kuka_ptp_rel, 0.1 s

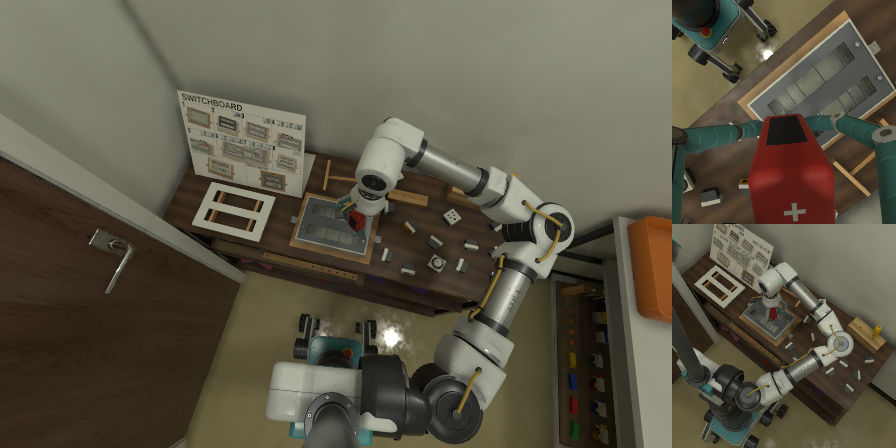R joints 106 34 -77 106 -78 102 -117, 461 -36 203, 1 6 -100, 98 20 2, 38, tips 0 -27 197, 27 12 199, -15 13 197. Torso joints 237. Base. Camera 162 -1 954, 36 4 -93, 9 -100 0

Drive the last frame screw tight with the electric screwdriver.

PTP_REL {A1 -0.09, A2 0.58, A3 -0.24, A4 0.28, A5 0.05, A6 -0.04, A7 -1.71}
GRIP(23.5)
